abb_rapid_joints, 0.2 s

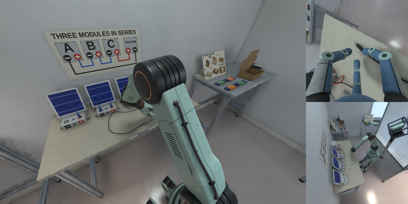R joints 9 22 105 -47 65 -46, 384 -234 920, -27 -65 -71, 29 65 -70, 31, tips 0 -23 147, 20 12 147, -20 12 147. Torso joints 183. Base. Camera 38 150 1443, 54 -55 -63, -71 -70 0
MoveAbsJ [8.7,21.5,104.7,-46.6,65.3,-46.0], vmax, fine, tool0;
g_MoveTo 30.6;
Set_thumb [0.0,-23.1,146.6];
Set_index [20.3,11.8,146.6];
Set_middle [-20.3,11.5,146.7];
Set_torso [183.3];
Set_base [0.0,0.0,0.0];

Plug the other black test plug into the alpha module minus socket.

MoveAbsJ [8.5,21.9,104.8,-46.8,65.5,-46.2], vmax, fine, tool0;
Set_thumb [0.0,-23.0,146.5];
Set_index [20.9,12.2,146.9];
